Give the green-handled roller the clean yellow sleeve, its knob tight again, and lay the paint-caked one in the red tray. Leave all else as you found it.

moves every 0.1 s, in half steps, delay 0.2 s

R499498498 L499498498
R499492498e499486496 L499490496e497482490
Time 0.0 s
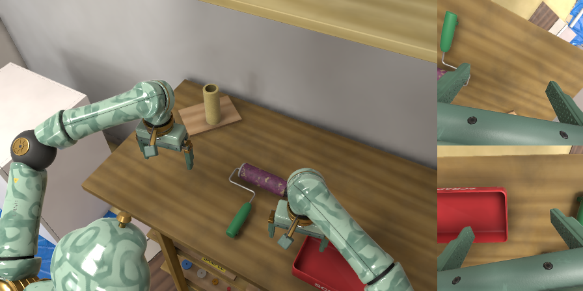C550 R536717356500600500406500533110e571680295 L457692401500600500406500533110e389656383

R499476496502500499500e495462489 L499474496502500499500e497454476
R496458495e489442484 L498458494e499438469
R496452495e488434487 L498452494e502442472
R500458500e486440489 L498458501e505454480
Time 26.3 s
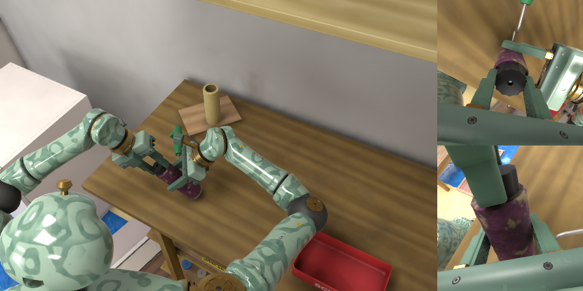C550 R451729412428569494492500600053e541700364 L448712410552585504585448509038e359686373

L498498501442406494500
L498498501442406494500
L500498500442406494500
L500498500442406494500
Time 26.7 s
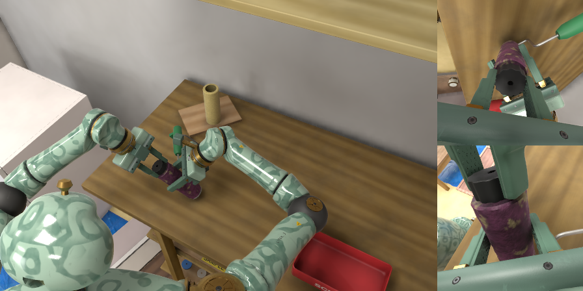C550 R451729412428569494491500600053e541700364 L448712410552585504543470585038e360690373

L498498501444406493500
L498498501446414495500e512526497
L500498500468446497500
L499498498489480499500
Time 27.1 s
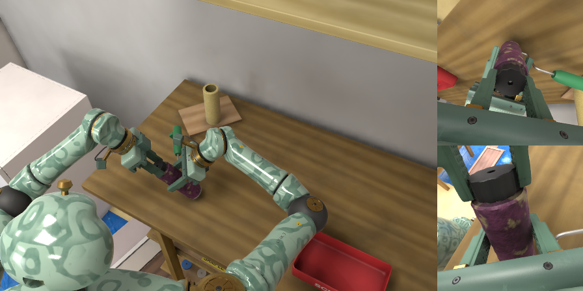C550 R451729412428569494491499600053e541700364 L448712410552585504482506598038e362694373

hold
hold
L500498500513520500522
L500498500528544502500
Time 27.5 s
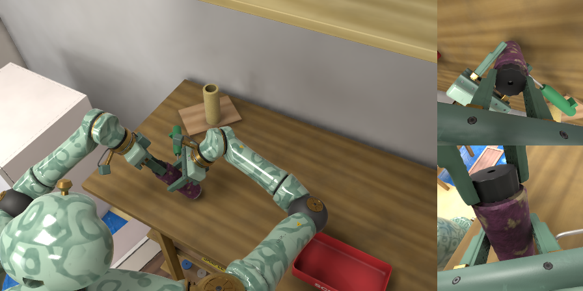C550 R451729412428569494491499600053e541700364 L448712410553585505452525584038e363696373

L500498500542566502500
L499498498551584504500
L499498498556592505500
L500498500558592506500
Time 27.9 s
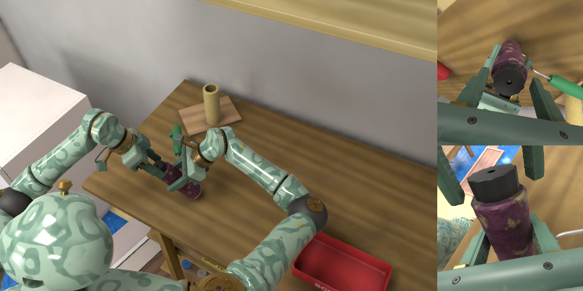C550 R451729412428569494491499600053e541700364 L447711411553585505479508597060e362694373

L499500498560592505500
L499500498557594504500
L501498498557594504500
L502498499557592504500
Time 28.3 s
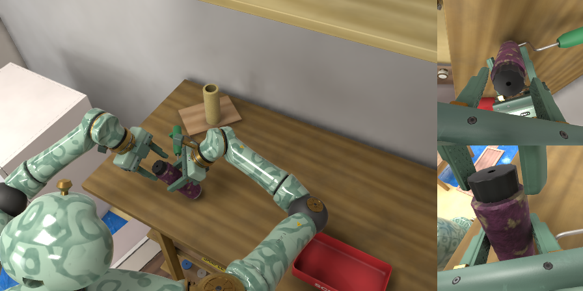C550 R451729412428569494491499600053e541700364 L447712411553585505546467582060e360690373

L500498500558592506500
L498498501558592506500
L499498498557594504500
L501498498557594504500
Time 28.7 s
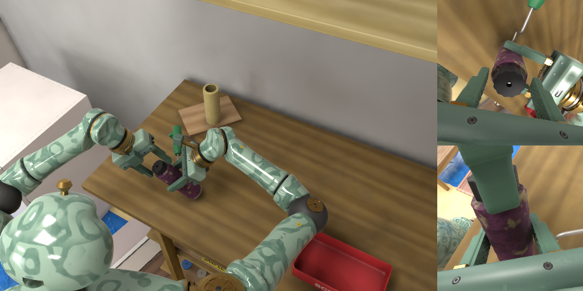C550 R451729412428569494491499600053e541700364 L448711410553585505584447513060e358686373

L500498500557592504500
L500500500558592506500
L500500500558592506500
L499498498557594504500e498496499
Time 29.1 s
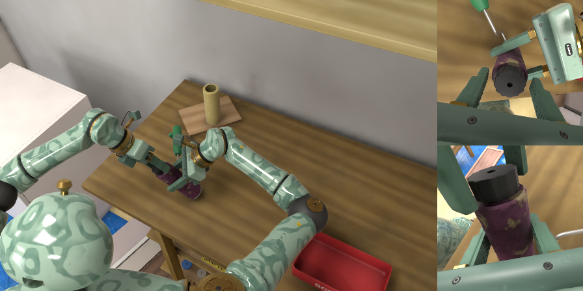C550 R451729412428569494491499600053e541700364 L448711410553585504566462435060e357682373

L499498498557594504500
L499500498557592504500
L500498500558592506500
L500498500558594506500
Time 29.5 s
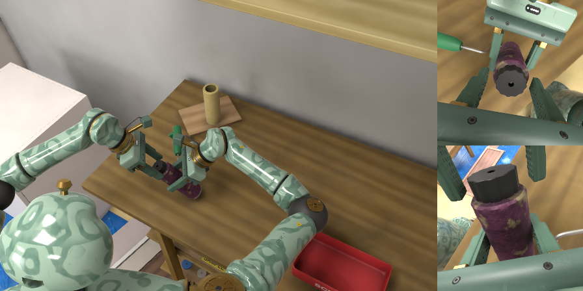C550 R451729412428569494491499600053e541700364 L447711410553585504505502400060e357681373

L501500498557594504500
L500498500557592504500
L500498500558592506500
L500498500558594506500
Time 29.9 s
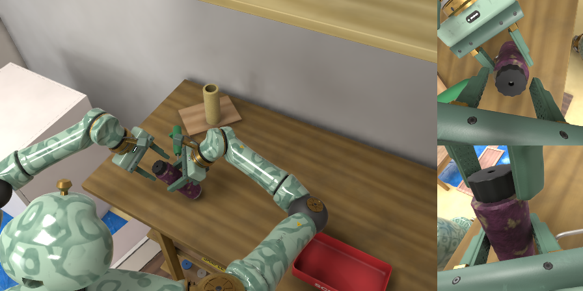C550 R451729412428569494491499600053e541700364 L447712410553585504441541431060e356678372

L501498498558594506500
L499498498554586505500
L500500500532554503500
hold
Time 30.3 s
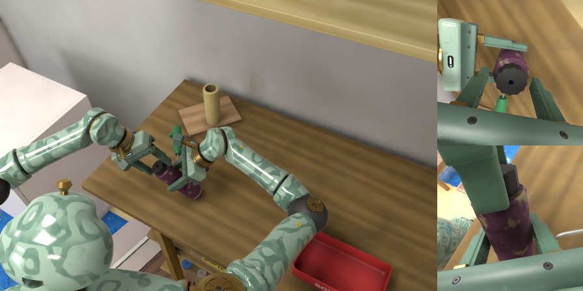C550 R451729412428569494491499600053e541700364 L448711410553585505415552507060e356676372

L501500498502502499500
hold
hold
L500498500
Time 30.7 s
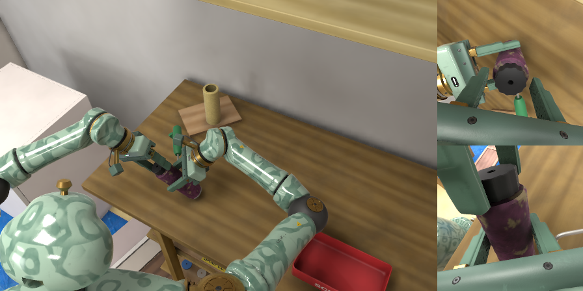C550 R451729412428569494491499600053e541700364 L448712410553585504420548534060e356676372

hold
L500498500494488500460
L499498498481468499460
L501500498464444498460
L501500498448420494490
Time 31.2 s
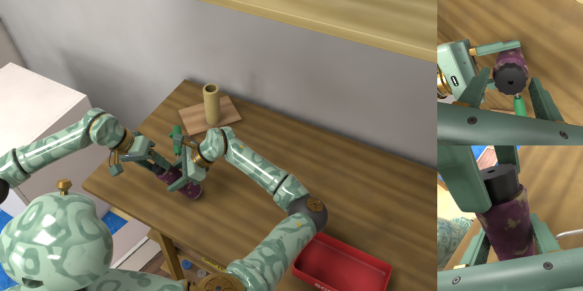C550 R451729412428569494491499600053e541700364 L447712411553585505419549533057e356676372

L501500498440406495490e502514501
L501498498438400495490
L501498498438400493500
L501498498438400493500
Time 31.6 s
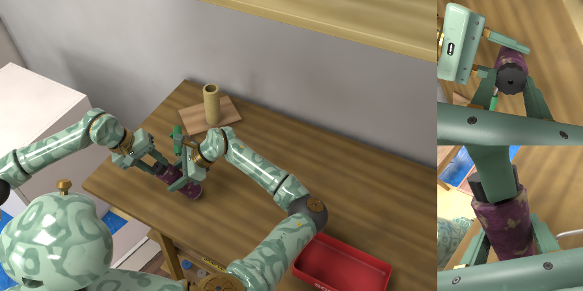C550 R452729412428569494491499600053e541700363 L447712411553585505421551466037e356677372

L501498498438400493500
L502498499438400493500
L502498499438400493500
L502498499438400493500
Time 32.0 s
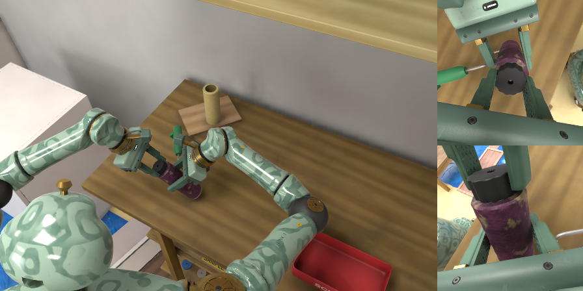C550 R452729412427569494491500600053e541700363 L447712410552585505476520405037e357679373

L502498499438400493500e502520501
L502498499438398493500
L501498502438398493500
R497500497 L501498502440400493500
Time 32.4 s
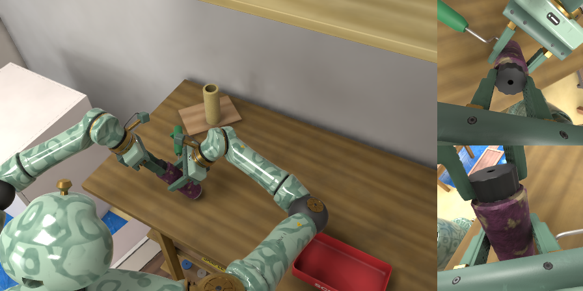C550 R452729412428569494491500600053e541700363 L447712410552585504548475416037e357682373

L501498502440400495500
L501498502438398495500
L501498502438398495500
L499500502440400495500
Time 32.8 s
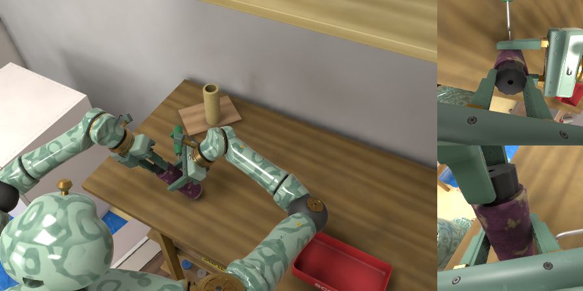C550 R452729412428569494492500600053e541700364 L447711410553585504584449479037e358685373

L499500502440400495500e508526500
R499500496 L499500502438398495500
L499500502438398495500
L498500501438398495500
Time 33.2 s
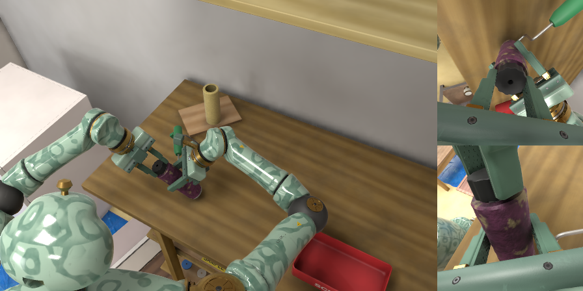C550 R452729412428569494491500600053e541700364 L448711410553585504558460571037e359689373

R499500498 L498500501438400495500
L498500501438400495500
L498500501451422496500
L498500501477462498500
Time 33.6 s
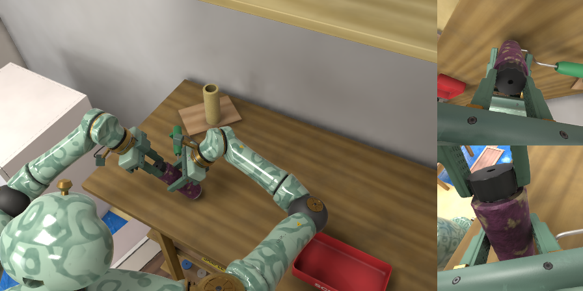C550 R451729412428569494491499600053e541700364 L448711410553585505487503599037e361693373

L499500498
L499500498
hold
L499500498507512502522
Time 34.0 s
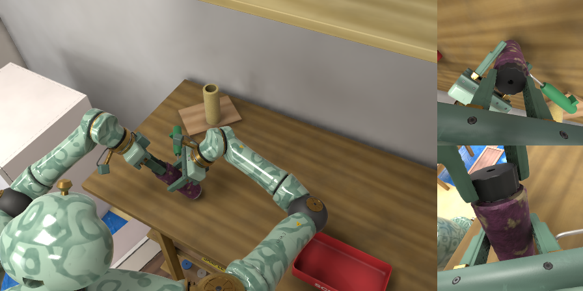C550 R451729412428569494491499600053e541700364 L447711411553585505453524585037e362695373

L499500498520532503500
L500498500535558504500
L500498500551582504500
L500498500560596505500
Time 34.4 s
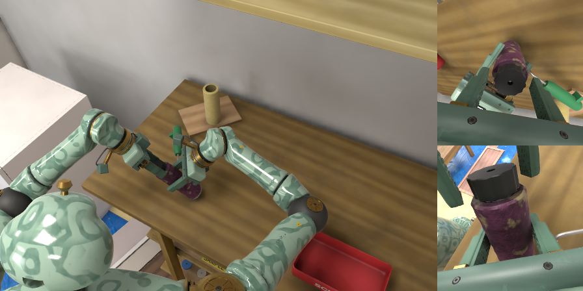C550 R451729412428569494491499600053e541700364 L447711410553585505463518591059e362694373

L500498500562600505500
L500498500562600505500
L499500498562598505500
L499498498562600505500
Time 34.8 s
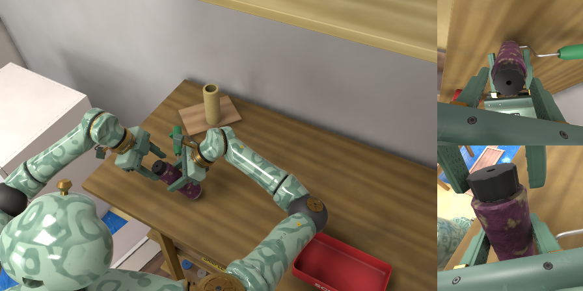C550 R451729412428569494491499600053e541700364 L447711411553585504530477593059e360690373

L500498500562600505500e496488499
L500498500562600505500
L499500498564600504500
L500498500564600504500
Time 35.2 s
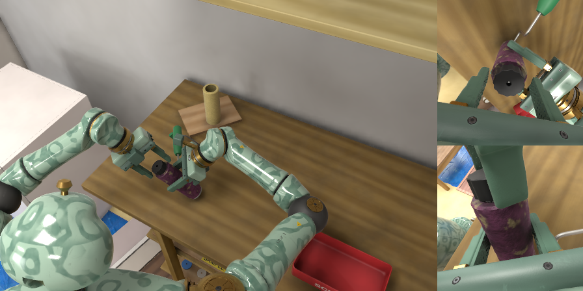C550 R451729412428569494491499600053e541700364 L447711410553585504577450539059e358686373

L500498500562600507500
L500498500562600507500
L499498498562600505500
L499500498562600505500
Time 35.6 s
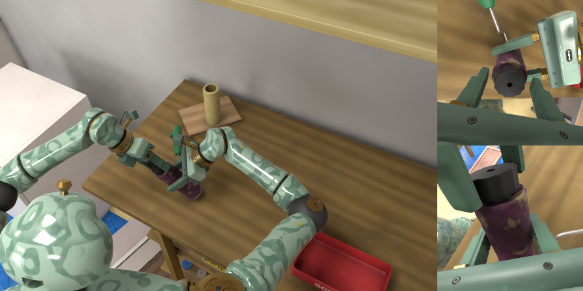C550 R451729412428569494491499600053e541700364 L447711411553585504571459443059e357683373

L500500500562600505500
L500498500562600505500
L500498500562600505500
L499500498562600505500
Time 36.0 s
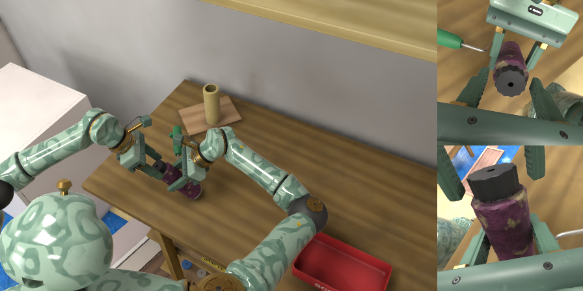C550 R451729412428569494491499600053e541700364 L447711410553585504508500400059e357680373

L501498498562600505500
L502498499562600505500
L500500500562600507500
L500498500562600507500
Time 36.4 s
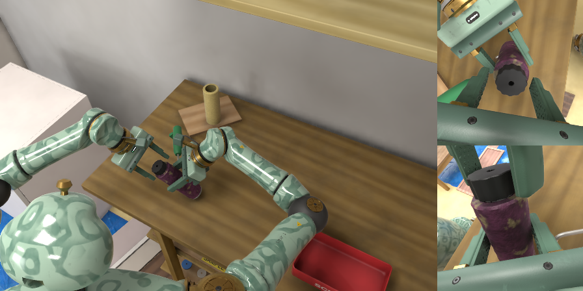C550 R451729412428569494491499600053e541700364 L447711410553585504439542433059e356677372

L499498498562600505500
L501500498547578503500
L500500500523536502500
hold
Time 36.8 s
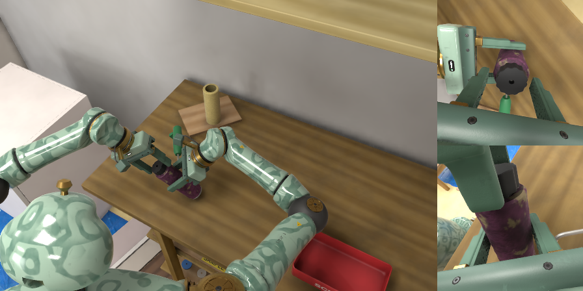C550 R451729412428569494491499600053e541700364 L447711410553585504416552516059e356675372

hold
L499498498500500500500
hold
hold
hold
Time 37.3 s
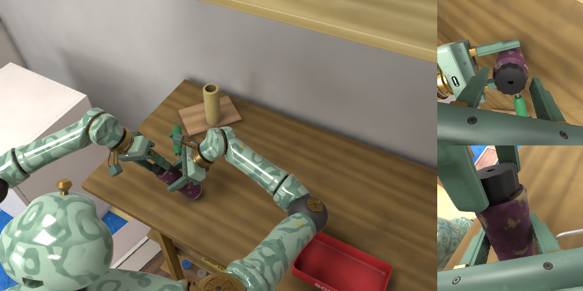C550 R451729412428569494491499600053e541700364 L447711410553585505420549534059e356675372

hold
L502498499
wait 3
L499500498487480500460
L499500498472454498460e498512501
L499500498457430494460
L499500498444410493490
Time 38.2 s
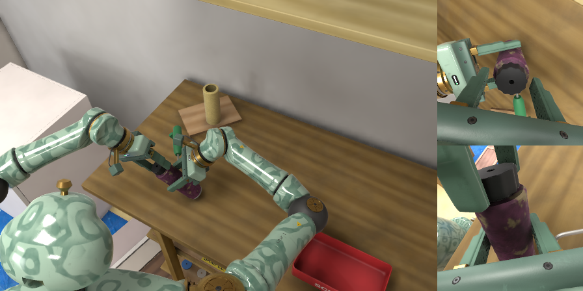C550 R451729412428569494491499600053e541700364 L447711410553585505418550527048e356675372

L499498498438402493490
L501498498438400493490
L501498498438400493500
L501498498438402493500
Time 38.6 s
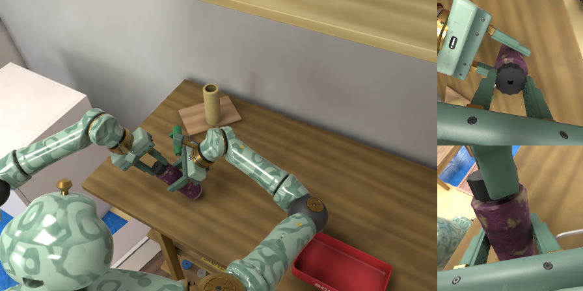C550 R452729412428569494491499600053e541700364 L447711410553585505421551465037e356678372

L502498499438402493500
L502498499438400493500
L502498499438400493500
L500498500438400493500
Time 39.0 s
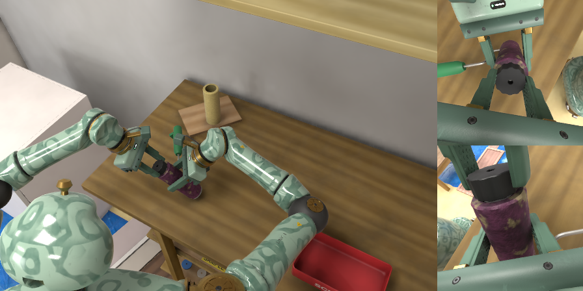C550 R452729412428569494491500600053e541701363 L447711410553585505484515402037e356679373

L500498500438400493500
L500498500438400493500e504522501
L500498500438400493500
L500498500438400493500
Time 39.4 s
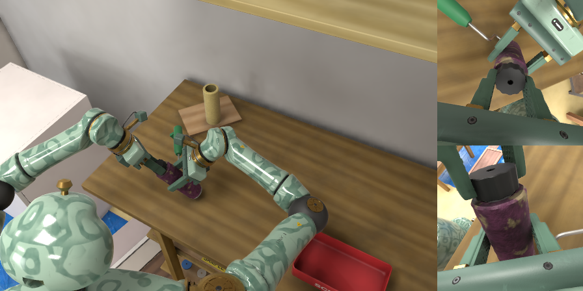C550 R452729412428569494491500600053e541700364 L447711410553585504548474416037e357681373

L501498502438400493500
L501498502438400495500
L501500502438400495500
L498500501438400493500
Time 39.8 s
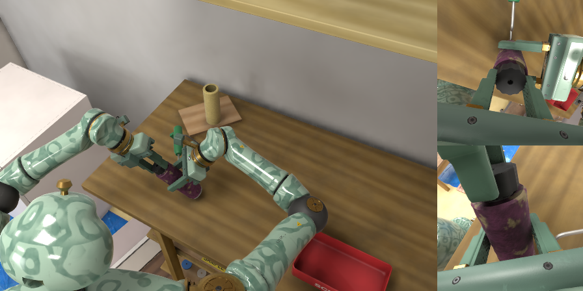C550 R452729412428569494491500600053e541700364 L447711410553585504585447501037e358685373

L498500501438400493500
L498500501438400495500
L498500501438400495500
L498500501438400495500e512524499
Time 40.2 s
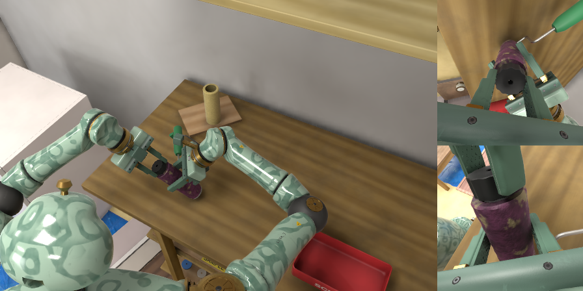C550 R451729412428569494491500600053e541700364 L447711410553584505558460571037e359689373

L498500501436400496500
L500500500440408495500
L499500498463442496500
L499500498487480500500
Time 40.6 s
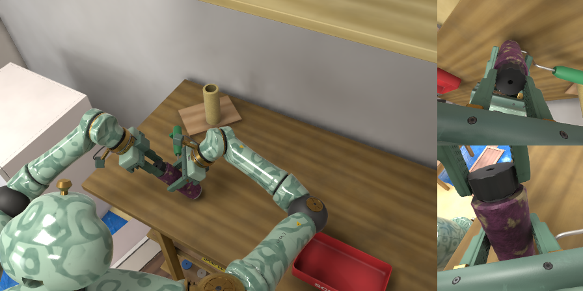C550 R451729412428569494491500600053e541700364 L447711410553584505478508597037e361693373

hold
hold
R500500500 L499500498513522502522
L499500498528546502500
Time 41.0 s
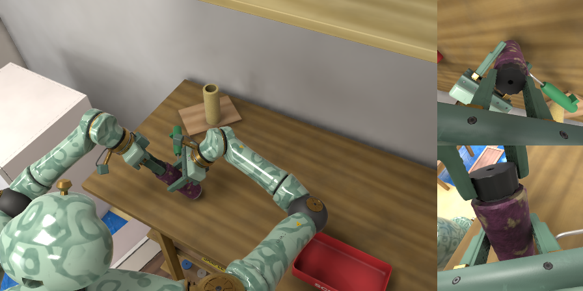C550 R451729412428569494491499600053e541700364 L447711410553584505455524586037e362695372

L500500500545570504500
L500498500556590505500
L500498500562598505500
L500498500564600506500
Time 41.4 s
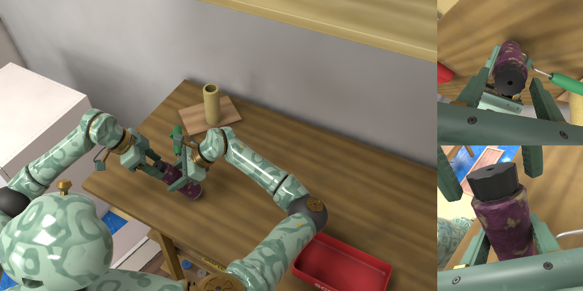C550 R451729412428569494491499600053e541700364 L447711410554584505476510597059e361693373

L499498498564600506500
L499498498562598505500
L500498500562598505500
L500500500562600507500
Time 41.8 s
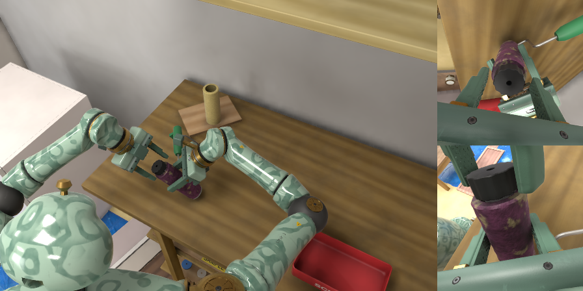C550 R451729412428569494491499600053e541700364 L447711410553585505555461574059e359688373

L500498500562600507500
L499498498562600505500
L500498500562600505500e496494499
L500500500562598505500
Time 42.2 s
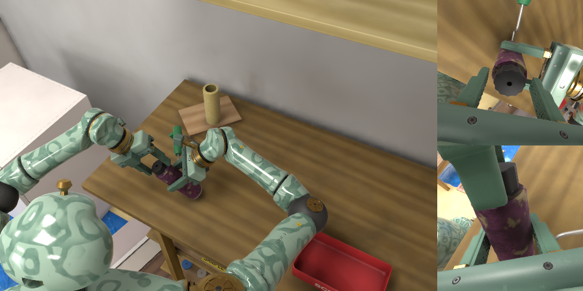C550 R451729412428569494491499600053e541700364 L447711410553585504585447506059e357684373

L502498499564600504500
L500498500564600504500
L499500498562600505500
L499500498562598505500
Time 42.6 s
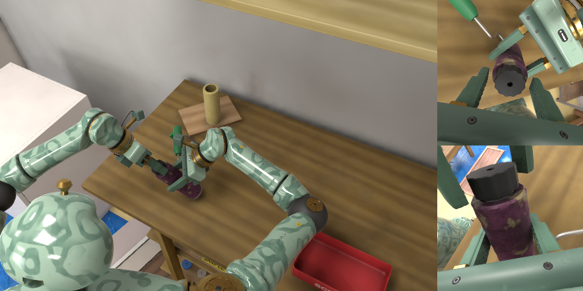C550 R451729412428569494491500600053e541700364 L447711410553585504559467426059e357682373

L500498500562598507500
L500498500562600507500
L502498499562600505500
L499498498562600505500
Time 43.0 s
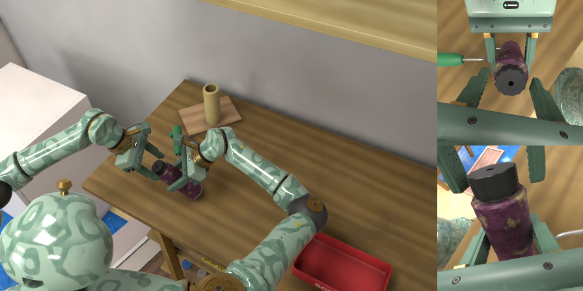C550 R451729412428569494491499600053e541700364 L447711410553584505489513401059e356679372

L499500498564600504500
L502500499562598505500
L500498500562598507500
L499498498558592506500
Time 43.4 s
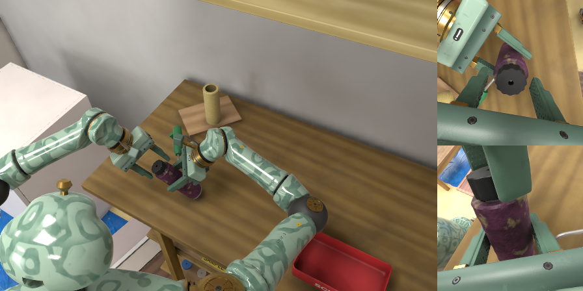C550 R451729412428569494491499600053e541700364 L447711410554584505423551461059e355677372

L499500498537558504500
L500500500513520500500
hold
L500498500500500500500
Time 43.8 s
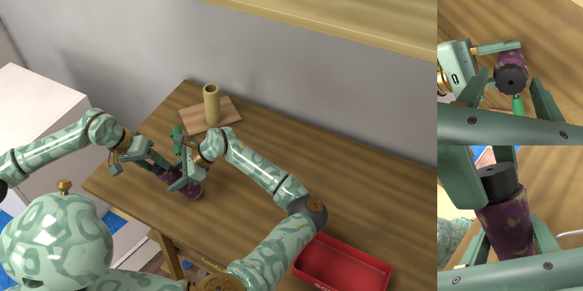C550 R451729412428569494491499600053e541700364 L447711410553585505419550530059e355675372

hold
hold
L501500498487478500460
L501500498470454498460
L500500500455430496460
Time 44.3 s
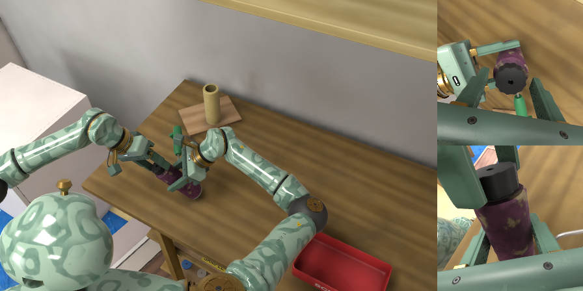C550 R451729412428569494491499600053e541700364 L447711410553584505420549535059e355675372

L500498500444410493490
L499498498438402493490e501516502
L499498498438400493490
L502498499438400493500
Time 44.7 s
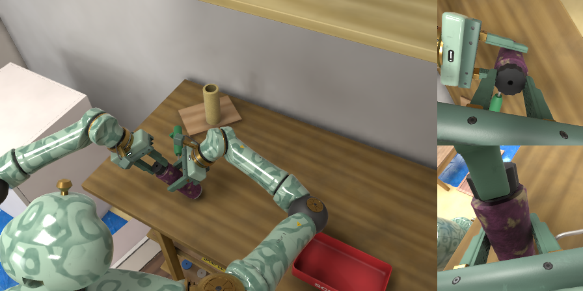C550 R452729412428569494491500600053e541700364 L447711410553585505418553476038e356676372

L502498499438400493500
R499498498 L502498499438400493500
R498500499 L500498500438402493500
L500498500438400495500
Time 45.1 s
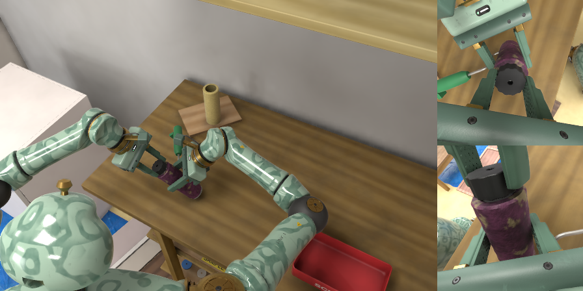C550 R452729412428569494491500600053e541701364 L447711410553585505467526409038e356679372

L499498498438400495500
L499498498438400495500
L500498500438400493500
L500498500438400495500e506520500
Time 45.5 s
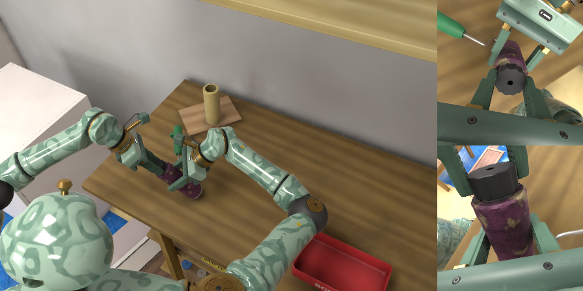C550 R452729412428569494491500600053e541701364 L447711410553585504540480411038e356681373

L500498500438400495500
L500500500438400495500
L500500500438400495500
L500500500438400495500
